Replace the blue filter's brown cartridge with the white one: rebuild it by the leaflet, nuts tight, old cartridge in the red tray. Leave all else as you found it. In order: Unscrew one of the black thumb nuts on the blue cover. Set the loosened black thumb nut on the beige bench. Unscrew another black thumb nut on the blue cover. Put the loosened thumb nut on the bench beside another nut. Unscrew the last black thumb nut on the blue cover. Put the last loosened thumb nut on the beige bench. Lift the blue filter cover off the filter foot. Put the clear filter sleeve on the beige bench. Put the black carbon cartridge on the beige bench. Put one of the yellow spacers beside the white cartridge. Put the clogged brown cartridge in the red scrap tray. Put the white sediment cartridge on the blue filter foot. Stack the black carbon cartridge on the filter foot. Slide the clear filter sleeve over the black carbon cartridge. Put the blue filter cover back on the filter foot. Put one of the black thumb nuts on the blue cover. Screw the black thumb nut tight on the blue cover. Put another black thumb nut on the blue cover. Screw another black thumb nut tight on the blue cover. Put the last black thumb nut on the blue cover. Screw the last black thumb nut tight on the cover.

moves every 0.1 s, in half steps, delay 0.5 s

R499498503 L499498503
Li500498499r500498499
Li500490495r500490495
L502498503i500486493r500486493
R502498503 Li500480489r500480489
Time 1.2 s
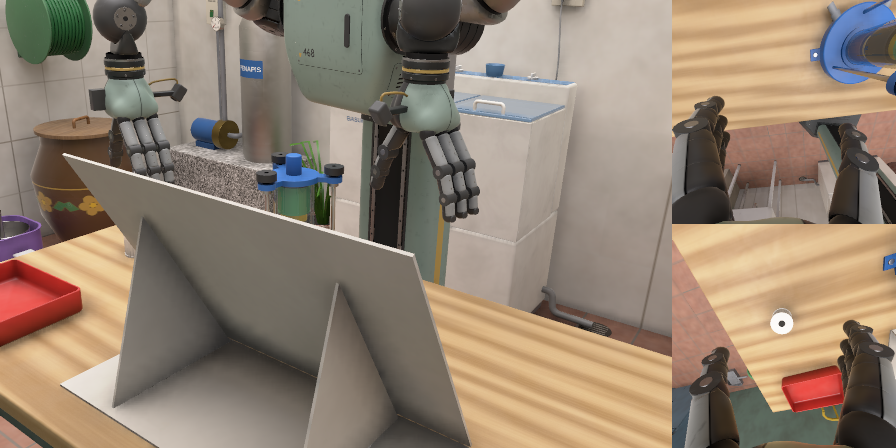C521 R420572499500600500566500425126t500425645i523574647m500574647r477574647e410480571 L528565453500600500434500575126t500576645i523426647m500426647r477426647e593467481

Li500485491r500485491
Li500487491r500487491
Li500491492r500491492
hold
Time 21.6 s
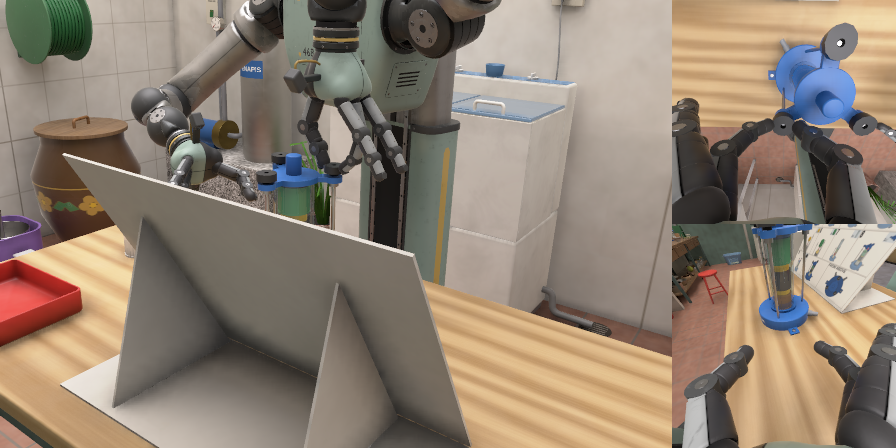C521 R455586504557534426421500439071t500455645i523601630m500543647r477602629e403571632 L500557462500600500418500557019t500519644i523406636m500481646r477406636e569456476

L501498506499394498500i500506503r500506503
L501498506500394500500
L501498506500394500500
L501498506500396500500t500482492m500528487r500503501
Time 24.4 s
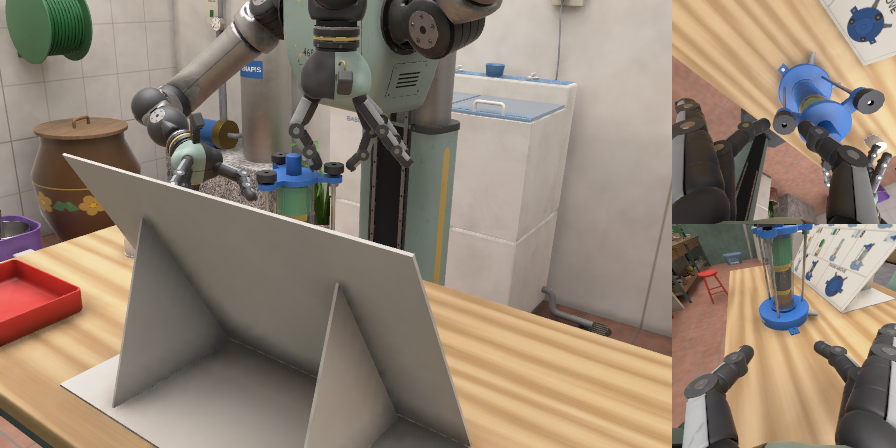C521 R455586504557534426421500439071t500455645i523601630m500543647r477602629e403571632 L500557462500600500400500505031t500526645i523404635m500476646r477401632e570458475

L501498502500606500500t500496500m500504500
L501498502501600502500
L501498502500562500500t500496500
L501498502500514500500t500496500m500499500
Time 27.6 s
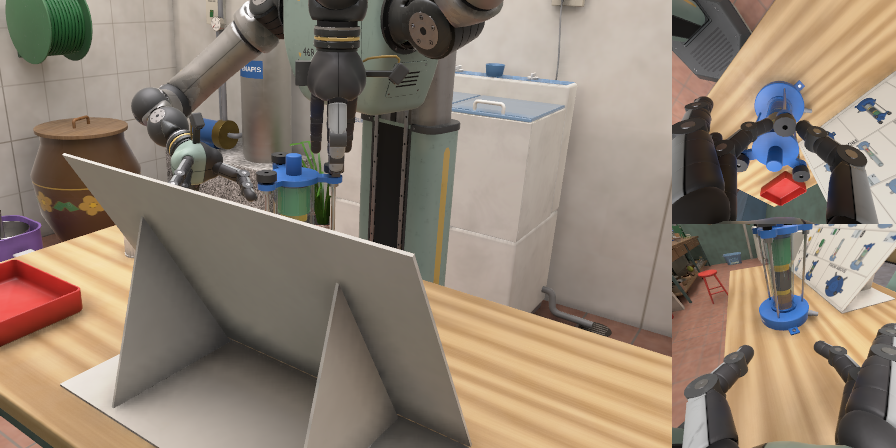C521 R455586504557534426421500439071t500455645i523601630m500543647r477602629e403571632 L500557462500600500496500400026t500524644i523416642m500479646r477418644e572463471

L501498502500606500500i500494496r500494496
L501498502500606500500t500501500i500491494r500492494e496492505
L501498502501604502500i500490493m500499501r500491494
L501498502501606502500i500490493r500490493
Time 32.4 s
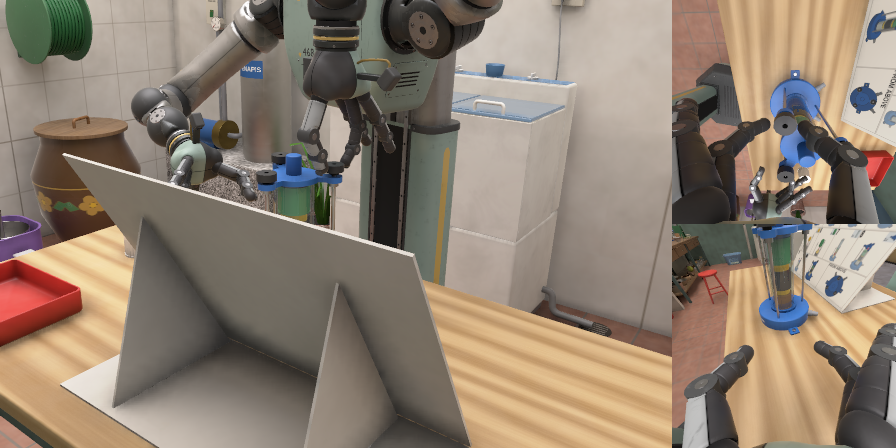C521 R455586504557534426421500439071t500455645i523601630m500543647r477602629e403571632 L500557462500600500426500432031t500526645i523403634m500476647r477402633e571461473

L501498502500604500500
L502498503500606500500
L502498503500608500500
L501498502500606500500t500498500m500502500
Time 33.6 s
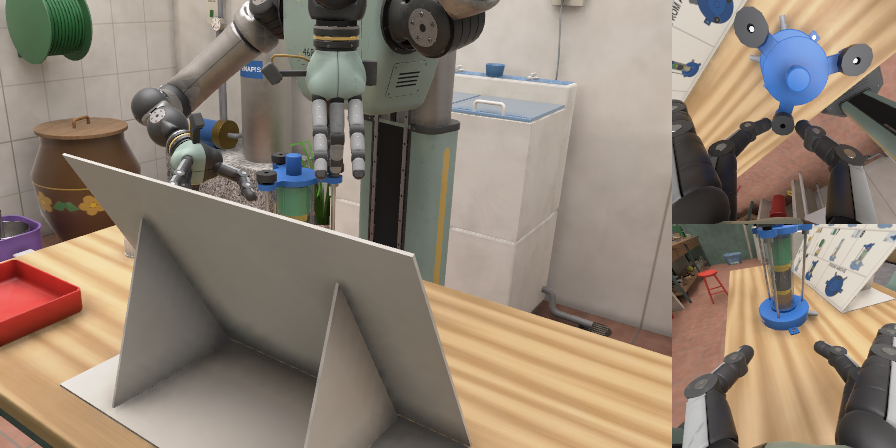C521 R455586504557534426421500439071t500455645i523601630m500543647r477602629e403571632 L500557462500600499500501600026t500522645i523398630m500478647r477398629e568453479

L500498504500394500500t500489496i500506505m500518493r500506505
L500498504498394501500i500507505r500507505
L502498503498394501500i500507504r500507505
L502498503500394500500i500507504r500507504
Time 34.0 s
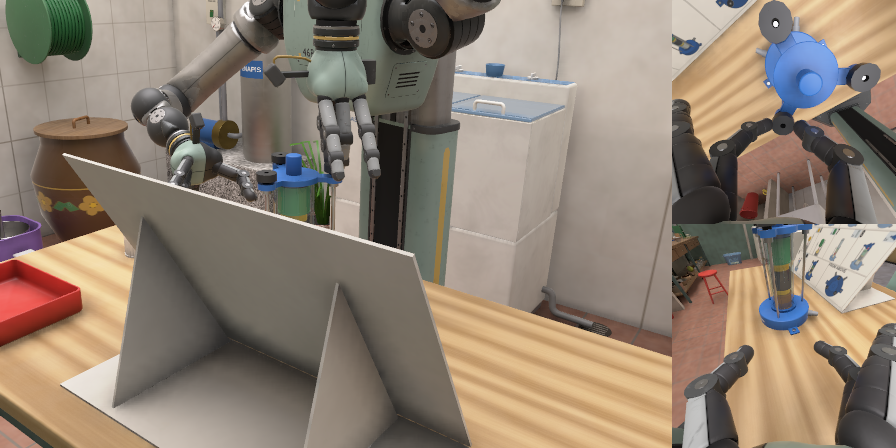C521 R455586504557534426421500439071t500455645i523601630m500543647r477602629e403571632 L500557462500600500463500593021t500520644i523401632m500480646r477401632e569455478

L502498503500394500500i500507504r500507504e498514488
L502498503499394498500i500507504r500507504
L502498503499396498500i500507504r500507504
L502498503500394500500
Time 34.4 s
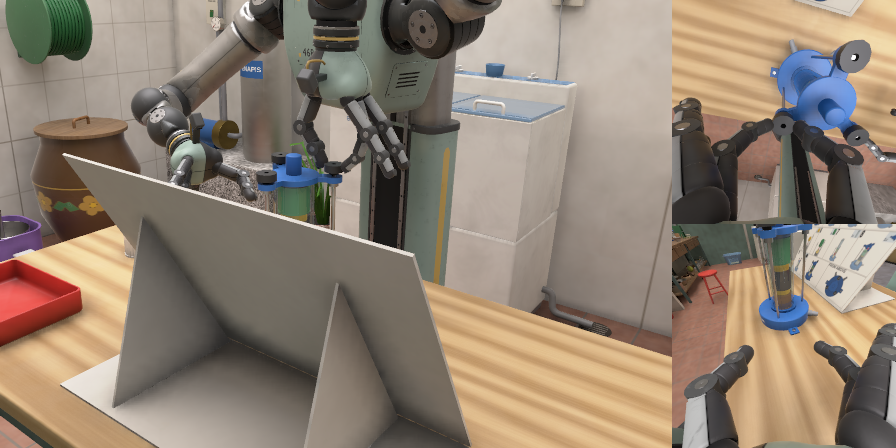C521 R455586504557534426421500439071t500455645i523601630m500543647r477602629e403571632 L500557462499600500408500539021t500520644i523408638m500481646r477408638e570457476

L502498503500394500500
L502498503500394500500
L500498504500394500500e498514488
L500498504500394500500t500491497i500501500m500513496
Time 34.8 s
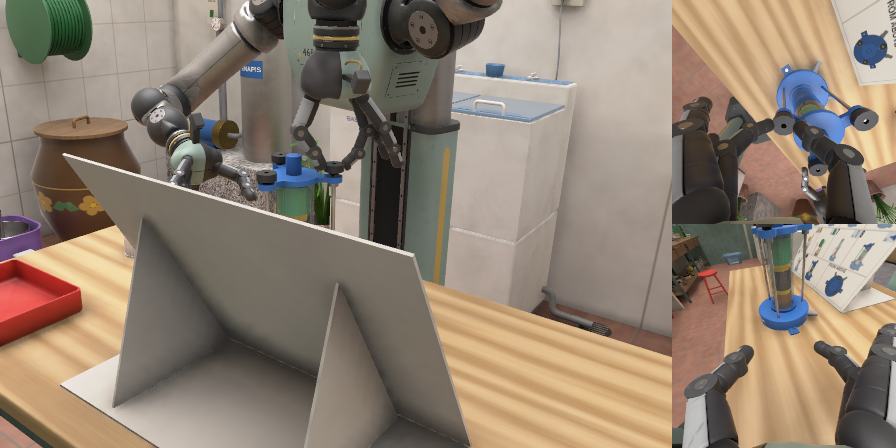C521 R455586504557534426421500439071t500455645i523601630m500543647r477602629e403571632 L500557462500600500407500462020t500520644i523417643m500481646r477416642e571460474

L502498503500394500500t500497499m500504499
L502498503500402500500t500501500i500499500m500499500
L500498504500438500500i500499500
L500498504500484500500m500499500
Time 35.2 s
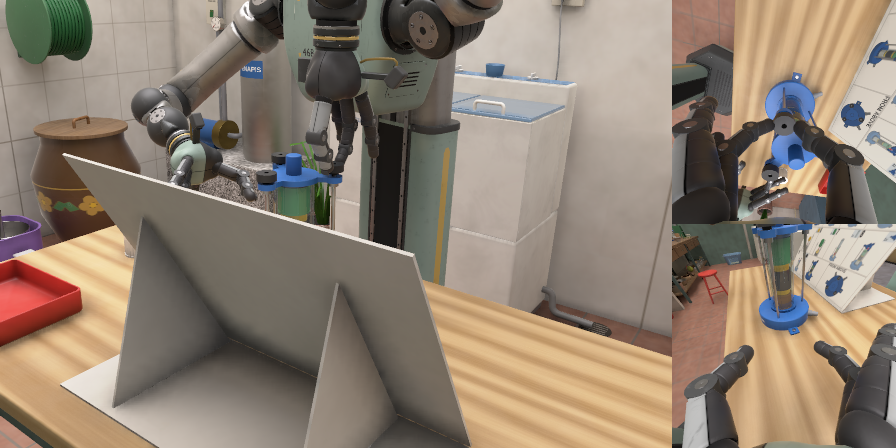C521 R455586504557534426421500439071t500455645i523601630m500543647r477602629e403571632 L500557462500600500462500407020t500520644i523420644m500482646r477420644e571462472

L502498503500540500500t500501500m500499500
L502498503500584500500t500502500m500497500
L499498503500602500500e493494504
L499498503500606500500
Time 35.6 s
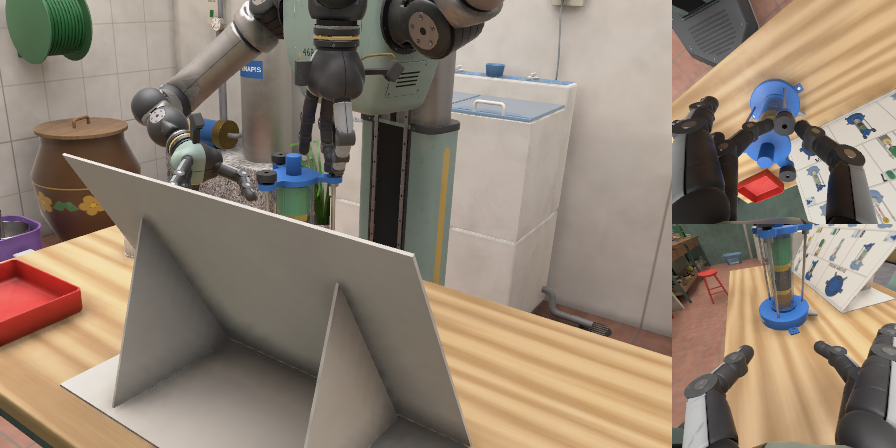C521 R455586504557534426421500439071t500455645i523601630m500543647r477602629e403571632 L500556462500600500533500406023t500522644i523420644m500481646r477420645e572464471

L501498502500606500500
L501498502500606500500i500493496m500499500r500492496
L499498503500606500500t500501500i500488493m500498500r500487492
L501498502500604500500i500487492r500488492
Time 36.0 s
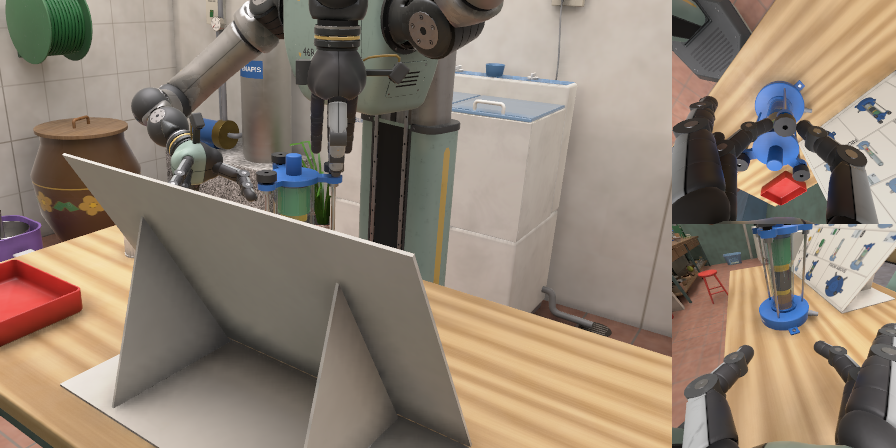C521 R455586504557534426421500439071t500455645i523601630m500543647r477602629e403571632 L500556462500600500497500400027t500524645i523420644m500479646r477420645e572463471

L501498502500604500500i500488492r500487491e495494503
L502498503500606500500t500501500i500490492r500489492
L502498503500606500500i500492493r500492493
L501498502501606502500i500494495r500496496
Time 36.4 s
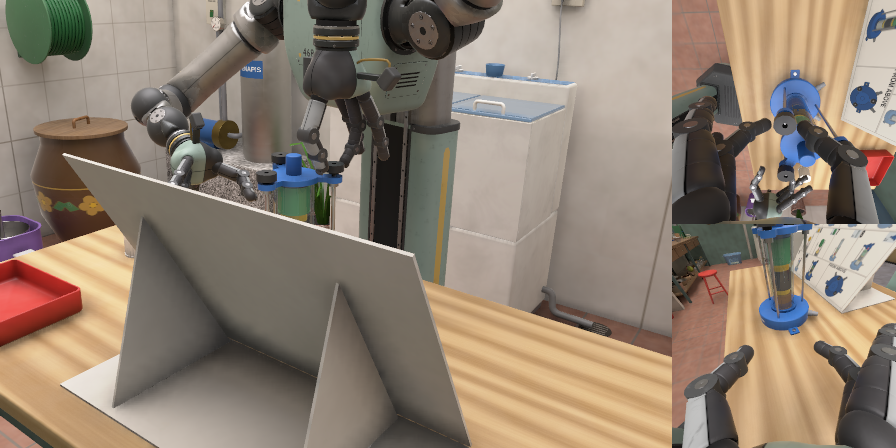C521 R455586504557534426421500439071t500455645i523601630m500543647r477602629e403571632 L500556462500600500426500433029t500525645i523417643m500477646r477416643e571461473

L499498503501606502500r500498498
L501498502500606500500r500496496
L501498502500606500500r500496496
L501498502500604500500t500499500m500501500
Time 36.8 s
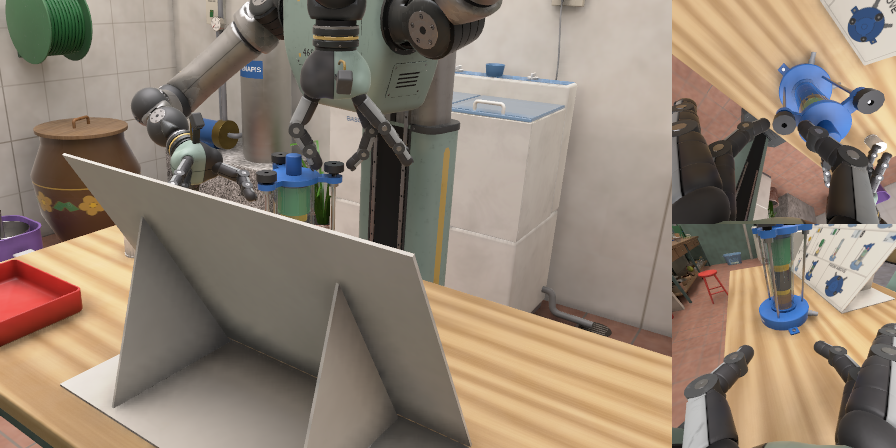C521 R455586504557534426421500439071t500455645i523601630m500543647r477602629e403571632 L500557462500600500400500505031t500526645i523403634m500476646r477401632e570459474

L501498502500606500500t500496500m500504500e494492506
L502498503500598500500
L502498503500562500500t500496500m500504500
L499498503500516500500t500496500m500499500
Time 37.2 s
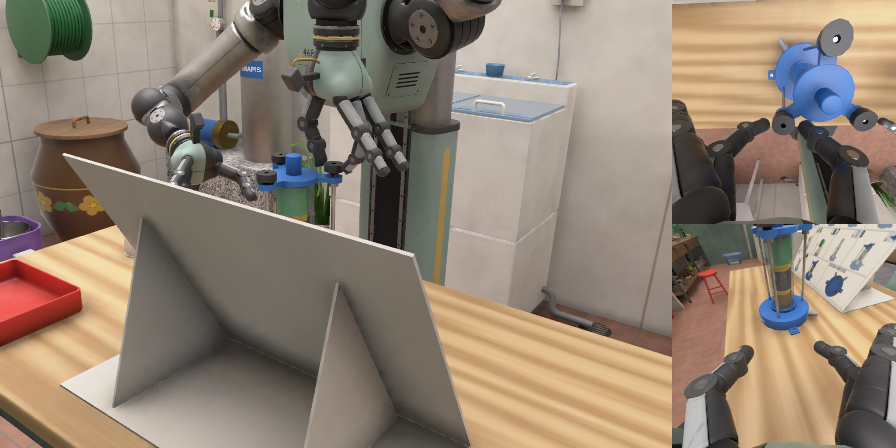C521 R455586504557534426421500439071t500455645i523601630m500543647r477602629e403571632 L500556462500600500433500575032t500526645i523398629m500476646r477401632e569456477

L499498503500460500500t500499500m500502500
L499498503500416500500t500496499i500501501m500509498r500497497
L501498502500396500500t500492497i500504504m500517494r500501500
L502500503498394501500t500489496i500507506m500519493r500503503
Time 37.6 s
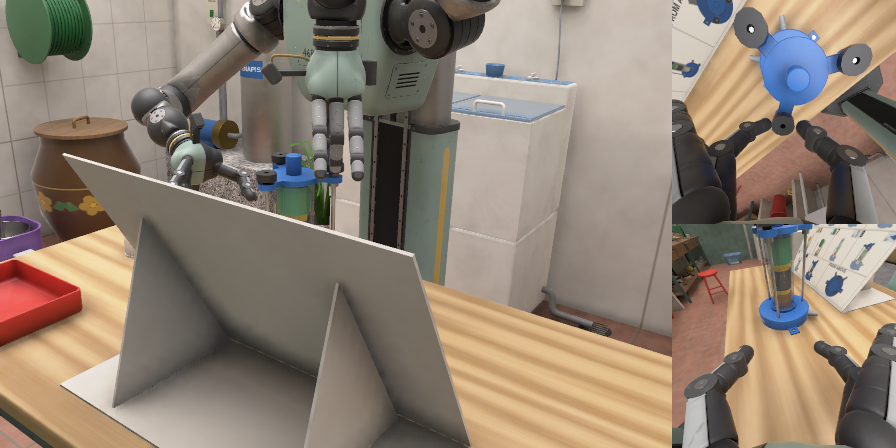C521 R455586504557534426421500439071t500455645i523601630m500543647r477602629e403571632 L500556462500600500500500600027t500523645i523398630m500478646r477402633e568454478

L502498503498394501500i500507506r500505503
L502498503500394500500t500489496i500507505m500518493r500504503
L500498504500394500500i500507505r500505503
L500498504500394500500r500507504
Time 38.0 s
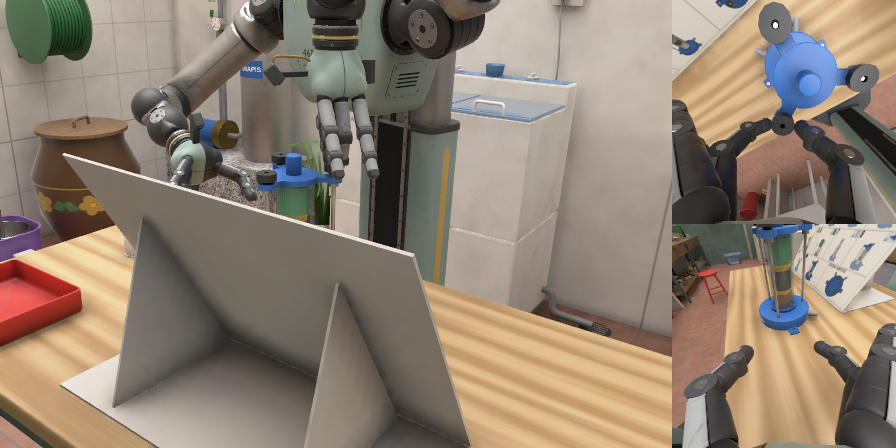C521 R455586504557534426421500439071t500455645i523601630m500543647r477602629e403571632 L500556462500600500463500593023t500520644i523398630m500480646r477402634e569455478

L500498504500394500500i500507504r500504503e499514487
L503498505499396498500r500505503
L501498506499394498500i500505503r500504502
L501498506500394500500i500506503r500501500
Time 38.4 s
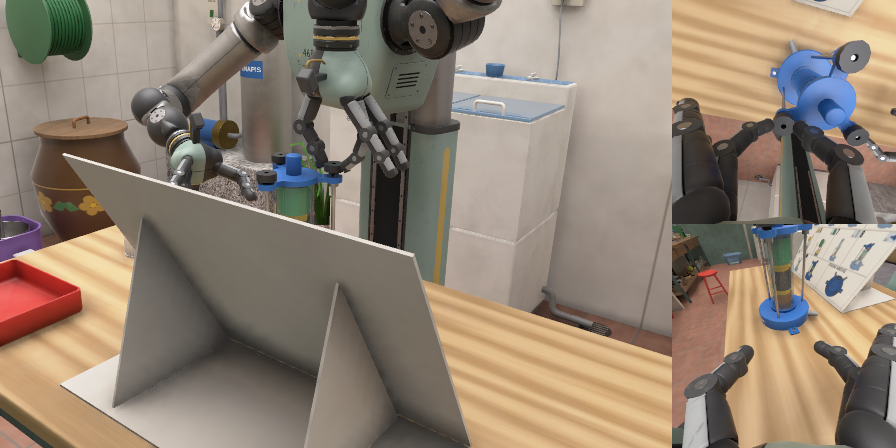C521 R455586504557534426421500439071t500455645i523601630m500543647r477602629e403571632 L500557462500600500408500539020t500519644i523407637m500481646r477408638e570457476

L500498504500394500500m500517494r500501500
L500498504500394500500r500503501e498514488
L500498504500394500500t500488496i500504502
L500498504500394500500r500505502
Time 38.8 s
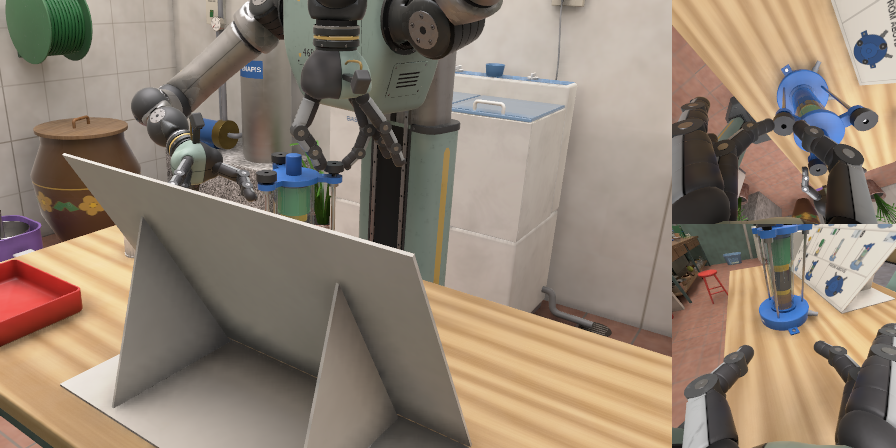C521 R455586504557534426421500439071t500455645i523601630m500543647r477602629e403571632 L500556462500600500407500463020t500520644i523414641m500482646r477414642e571460474

L500498504500396500500
L500498504500402500500
L500496504500438500500
hold
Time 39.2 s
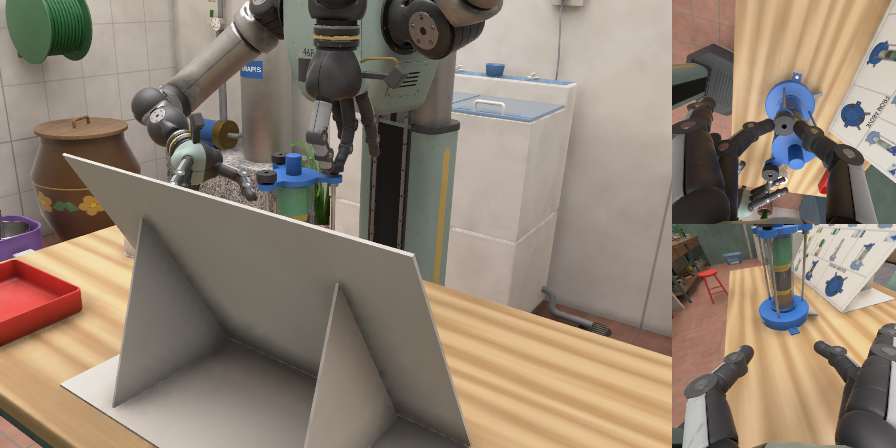C521 R455586504557534426421500439071t500455645i523601630m500543647r477602629e403571632 L500556462500600500462500407020t500520644i523419644m500482646r477418643e571462472

L500496504
hold
hold
L500492504
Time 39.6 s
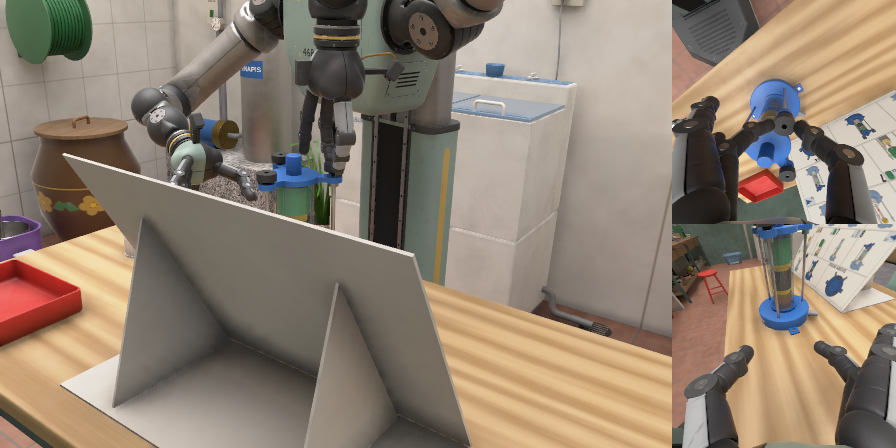C521 R455586504557534426421500439071t500455645i523601630m500543647r477602629e403571632 L500556462499600500534500406020t500520644i523421645m500482646r477421644e572464471

L502488503
L505486502500504500500e498482513
L513486499500506500500e504482516
L528498493500514500500e519500510
L545514486500522500500e534516504
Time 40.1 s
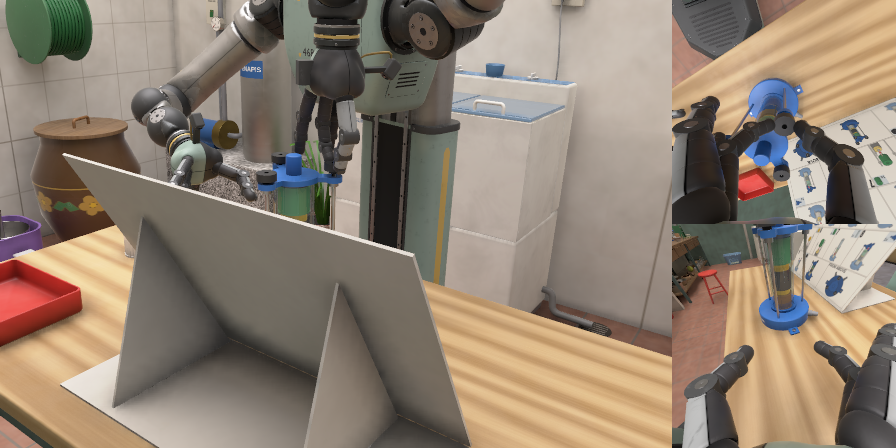C521 R455586504557534426421500439071t500455645i523601630m500543647r477602629e403571632 L500556462500600500537500407020t500520644i523421645m500482646r477421644e572464471

L558530481500530500500e539514508
L566542479500534500500e543520508
L561552478500536500500
L546556476500536500500
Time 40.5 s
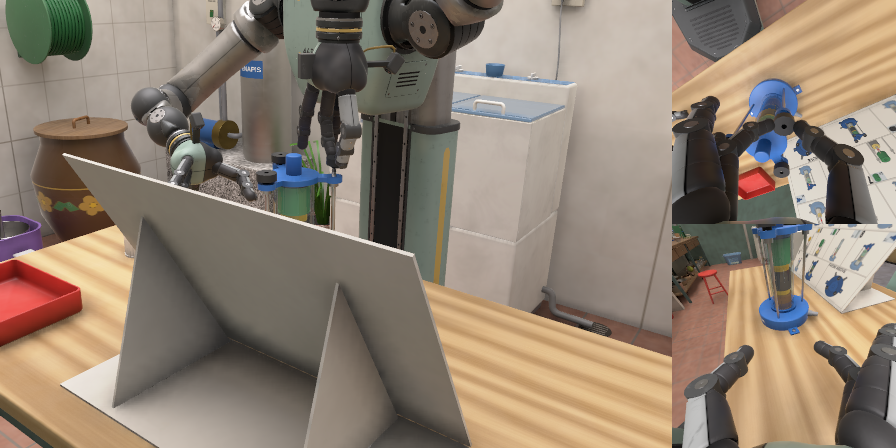C521 R455586504557534426421500439071t500455645i523601630m500543647r477602629e403571632 L501554462500600500535500406020t500520644i523421645m500482646r477421644e573462473

L526564476497534499500
L507570476497534499500
L494576476499536498500
L486578476500536500500
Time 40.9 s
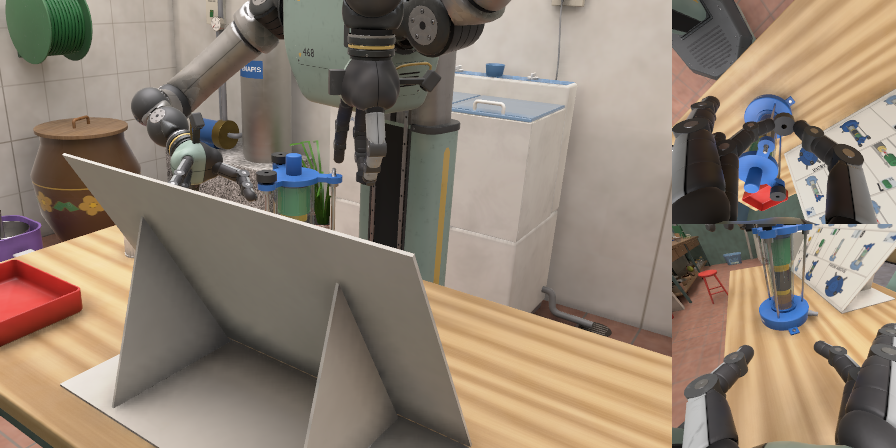C521 R455586504557534426421500439071t500455645i523601630m500543647r477602629e403571632 L513560458500600500515500401020t500520644i523422645m500482646r477421644e583466475

L484578475498536501500
L484576475498534501500
L487568480498528501500
L489560488498520501500
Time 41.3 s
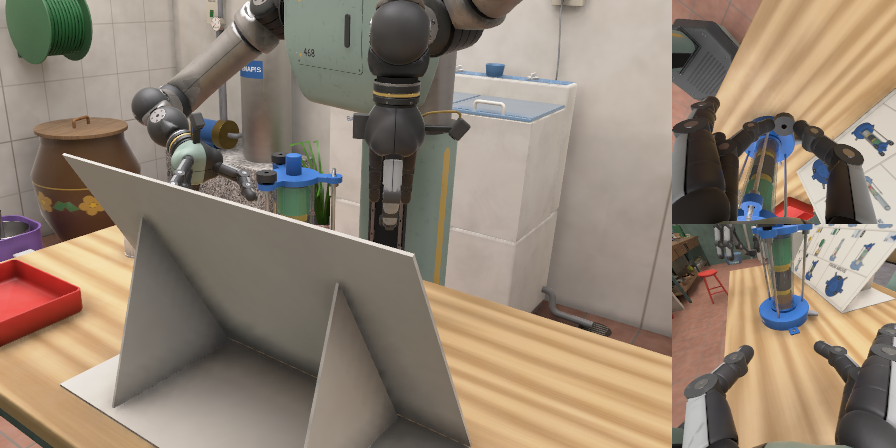C521 R455586504557534426421500439071t500455645i523601630m500543647r477602629e403571632 L519574452500600500489500401020t500520644i523422645m500482646r477421644e585473471

L493544492499512503500
L496530497499506503500t500491497m500513496
L498518501t500497499m500504499
L501508502t500501500m500499500
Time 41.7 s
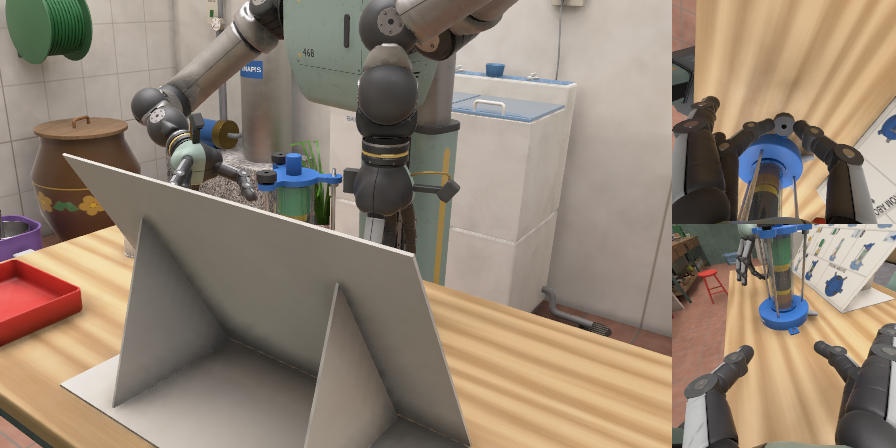C521 R455586504557534426421500439071t500455645i523601630m500543647r477602629e403571632 L516592446501600500463501407020t500520644i523422645m500482646r477421644e575478464

L501502502
Lt500501500
Lt500501500m500500499
Lt500503500m500498500
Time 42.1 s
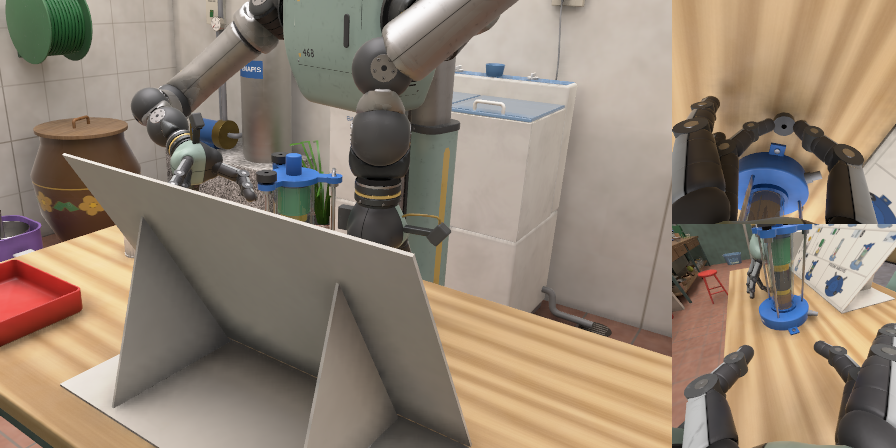C521 R455586504557534426421500439071t500455645i523601630m500543647r477602629e403571632 L514603443500600500453500412020t500520644i523422645m500482646r477421644e569482460

Lt500505500m500496500
hold
Li500488494m500497500r500489494
Li500483490m500498500r500483490
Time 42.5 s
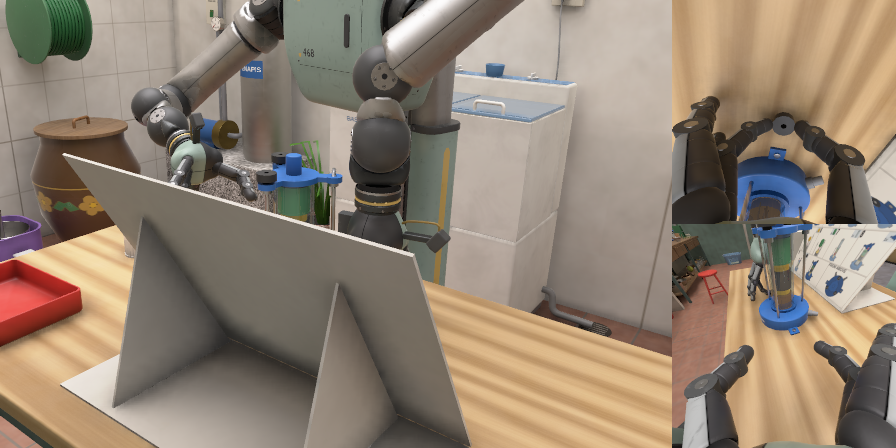C521 R455586504557534426421500439071t500455645i523601630m500543647r477602629e403571632 L514604443500600500453500412024t500521644i523422645m500480647r477421644e569483459

Li500483489r500484490
L499492503r500486490
L499484503i500493495r500492494
L496468505500504500500r500494496
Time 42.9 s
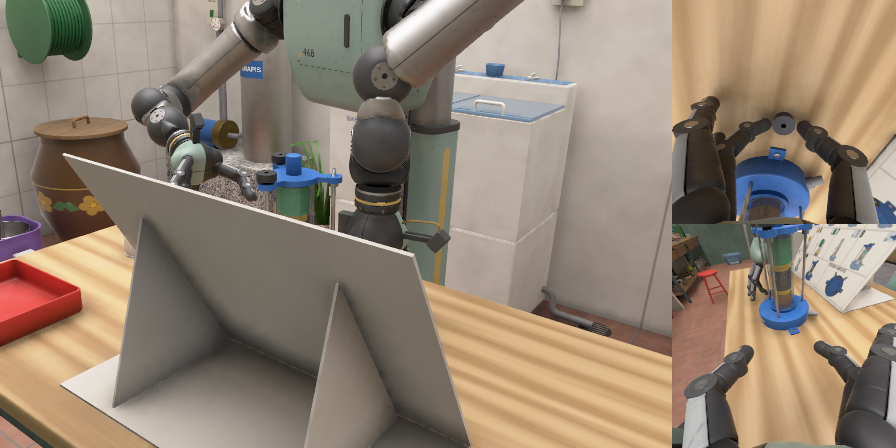C521 R455586504557534426421500439071t500455645i523601630m500543647r477602629e403571632 L514604443499600500453500412030t500525644i523422645m500477646r477421644e569483459

L490450508500510500500r500496497
L480430509499516498500i500495495
L469418510499522498500
L464410513500528500500r500499499
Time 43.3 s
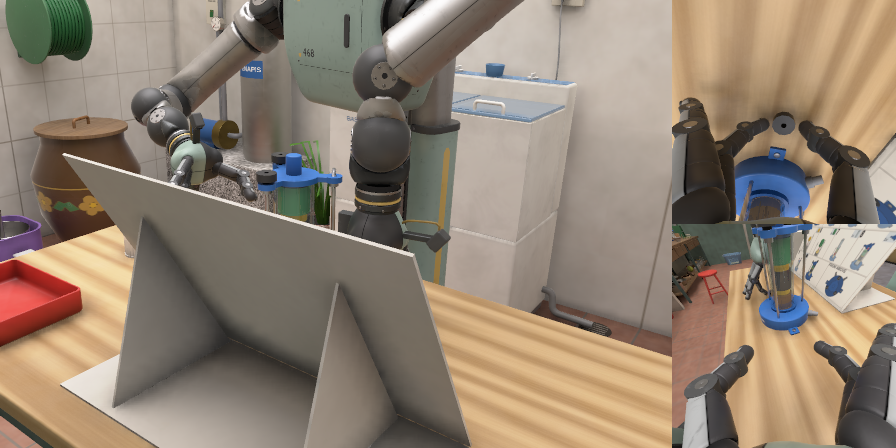C521 R455586504557534426421500439071t500455645i523601630m500543647r477602629e403571632 L514604443499600500453500412033t500527644i523406637m500475646r477405634e569482460

L460406515500530500500r500498498
L460404515502530499500
L458404514502532499500
L455404514500532500500
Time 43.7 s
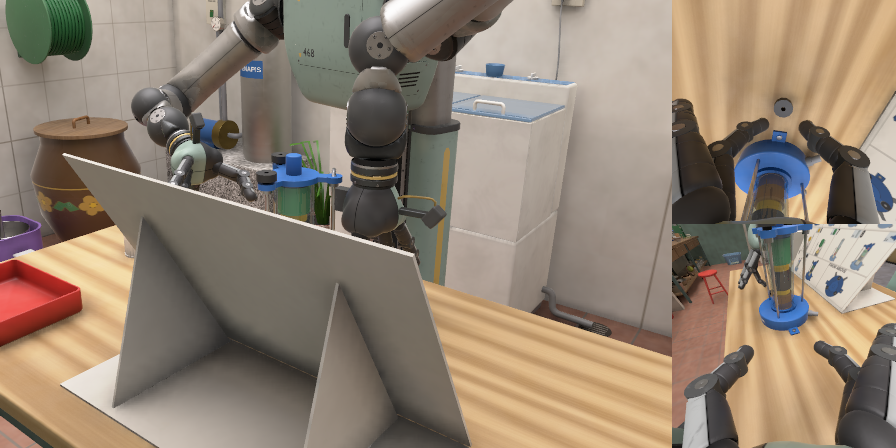C521 R455586504557534426421500439071t500455645i523601630m500543647r477602629e403571632 L512594444500600500447500415034t500527644i523401632m500475646r477398630e570477462

L458406514500530500500e481470520
L459408516500530500500e484486509
L461416520500532500500e479484507
L463436532500532500500
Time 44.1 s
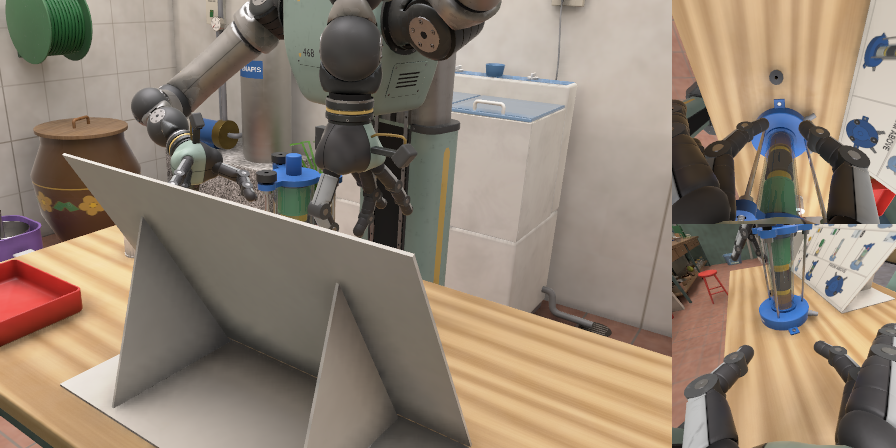C521 R455586504557534426421500439071t500455645i523601630m500543647r477602629e403571632 L503574447500600500430500429034t500527644i523398629m500475646r477399631e567465468

L464462550502530499500
L466490571502532499500e476494502
L469512584500532500500e479512487
L474522581501528502500e479510487
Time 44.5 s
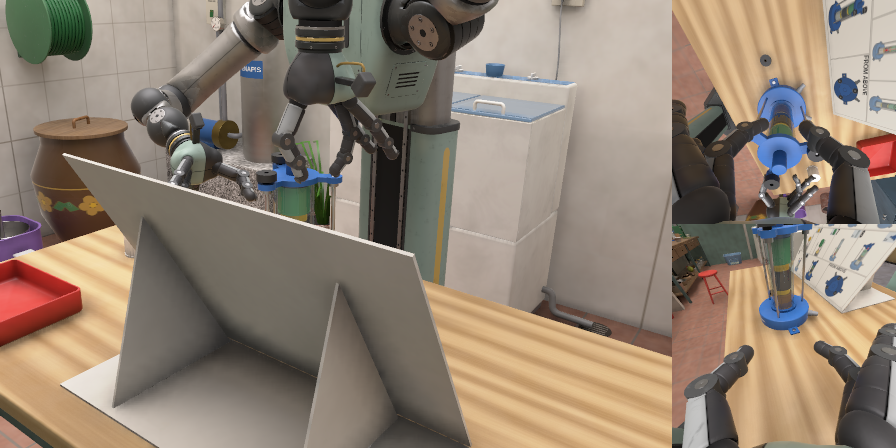C521 R455586504557534426421500439071t500455645i523601630m500543647r477602629e403571632 L494554450500600500415500447034t500527644i523398629m500475646r477399631e563458473

L480522571501522502500e477508488
L486518553500516500500e479512487
L492510534500510500500e484514488
L495502516501506502500
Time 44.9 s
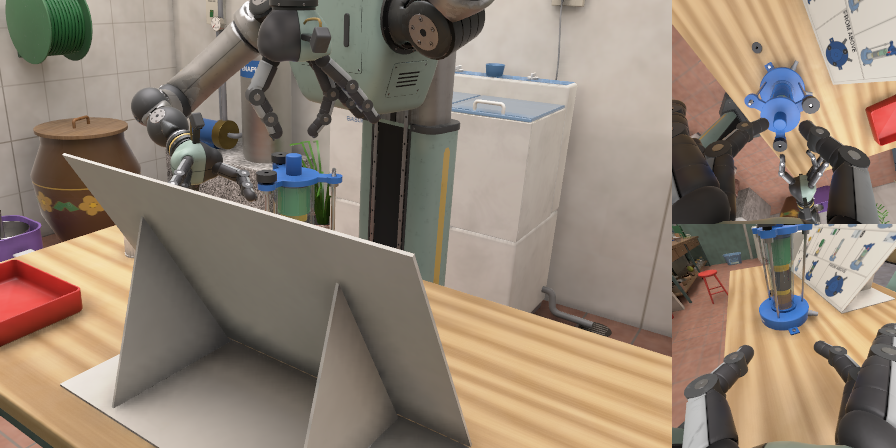C521 R455586504557534426421500439071t500455645i523601630m500543647r477602629e403571632 L486545460500600500405500469034t500527644i523398629m500475646r477399631e558454476

hold
hold
hold
hold
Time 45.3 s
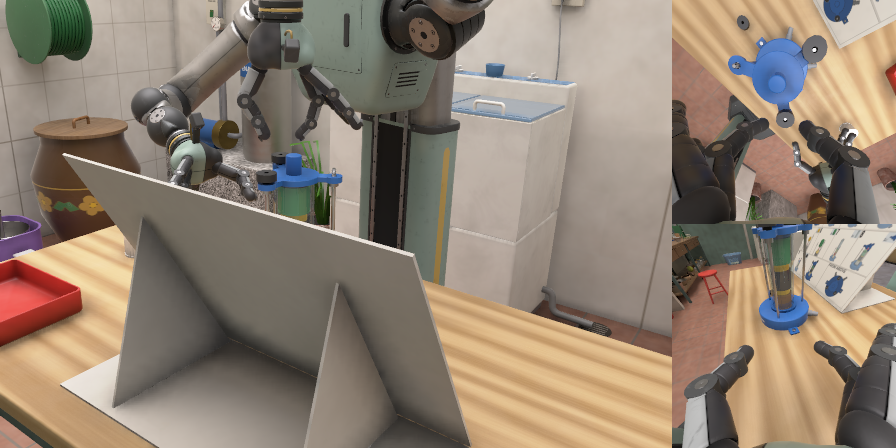C521 R455586504557534426421500439071t500455645i523601630m500543647r477602629e403571632 L481549475500600499401500486034t500527644i523398629m500475646r477399631e554456473

hold
hold
L501510502
L501522502
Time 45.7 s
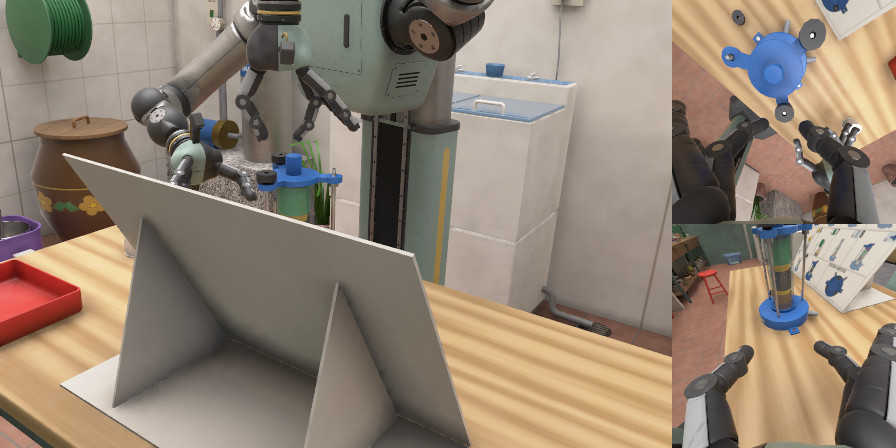C521 R455586504557534426421500439071t500455645i523601630m500543647r477602629e403571632 L480550477500600500401500488034t500527644i523398629m500475646r477399631e554457472

L501528502
L500528500t500499500m500501500r500498498
L501522502t500496500m500505500
L501514502
L502506503t500496500m500505500
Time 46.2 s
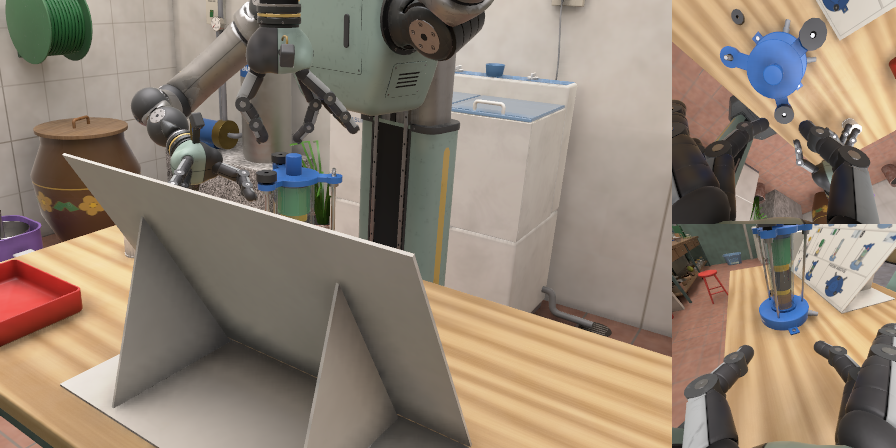C521 R455586504557534426421500439071t500455645i523601630m500543647r477602629e403571632 L480552477500600500401500488034t500527644i523398629m500475646r477399631e553457472

Lt500496500m500500501
Lt500496500m500499500
L501498502500492500500t500498500m500506499
L501498502499454498500t500491497i500502502m500518494r500500499
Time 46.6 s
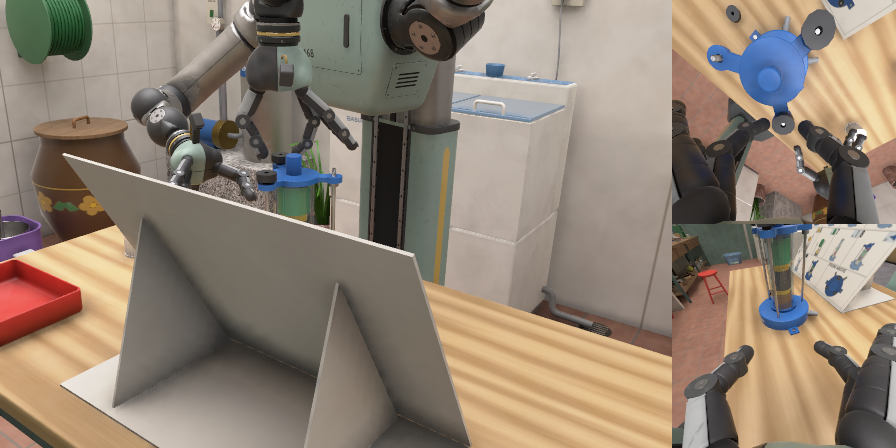C521 R455586504557534426421500439071t500455645i523601630m500543647r477602629e403571632 L480557476500600500401500488030t500525644i523398629m500477646r477400631e552459470

L501498502499414498500t500484493i500504504m500527488r500503503e492510490
L501498502500394500500t500482492i500506505m500528487r500506505
L501498502500388500500t500481492i500506505m500529486r500506505
L501496502498390501500i500506505r500506504
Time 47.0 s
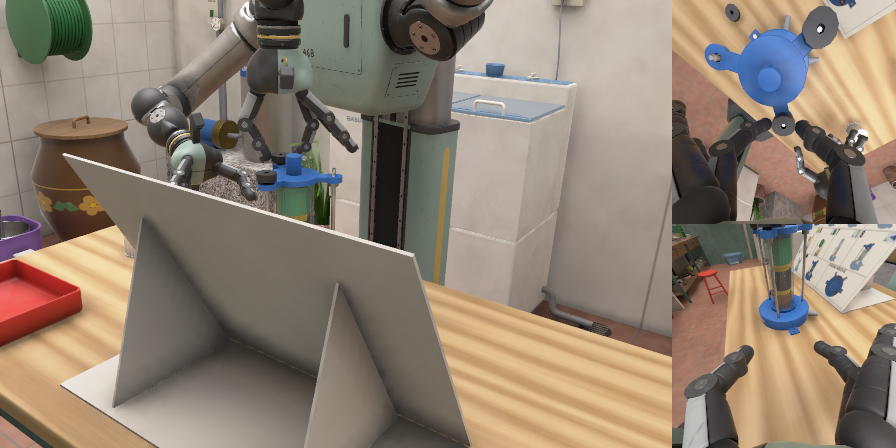C521 R455586504557534426421500439071t500455645i523601630m500543647r477602629e403571632 L480558477500600500401500488026t500522645i523398629m500478647r477400632e551460470

L501496502498390501500i500507505r500505503e497514490
L501498502500388500500i500507505r500504502
L501498502500388500500i500507504r500506504
L501496502499390498500i500507504r500507504e494510494
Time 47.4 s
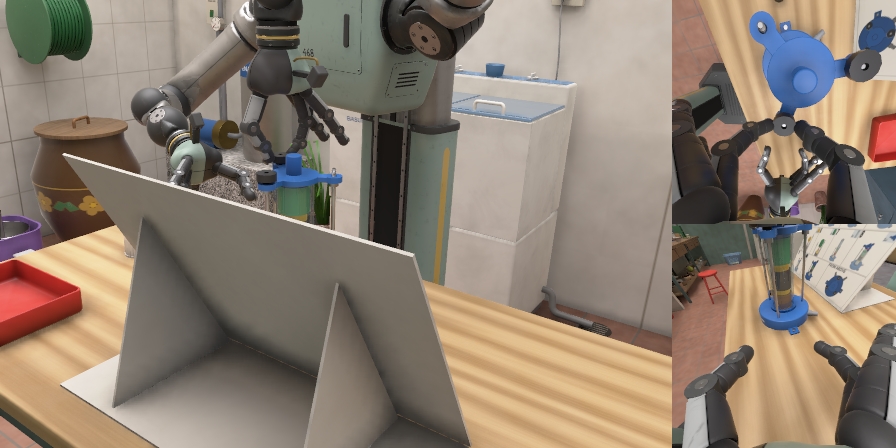C521 R455586504557534426421500439071t500455645i523601630m500543647r477602629e403571632 L480558476500600500428500431021t500520644i523402633m500482646r477404635e551461468

L501498502499388498500i500507504
L501498502498388501500i500507504r500503501
L502496503498390501500i500507504r500503501e498510492
L502498503498388501500r500503501
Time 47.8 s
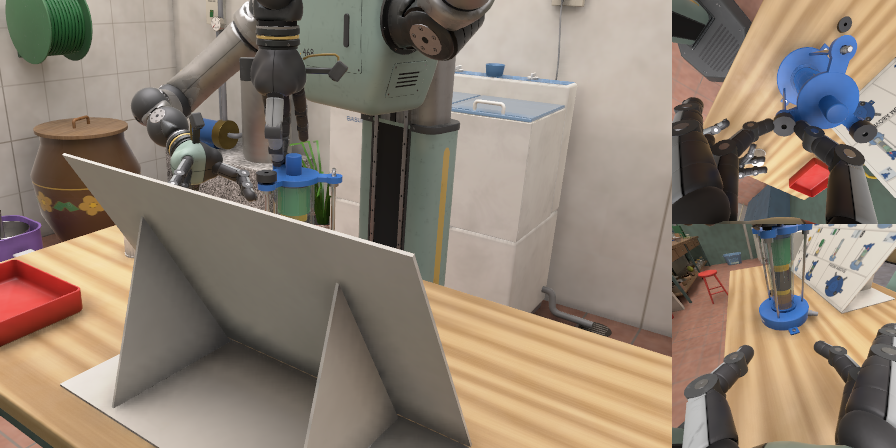C521 R455586504557534426421500439071t500455645i523601630m500543647r477602629e403571632 L480558476500600500502500400021t500520644i523409638m500482646r477411640e551464467

L499498503500388500500r500504502
L500496504499388498500e495488507
L500496504499390498500t500486495m500521491r500502501
L500498504498390501500t500495499m500508498r500499500
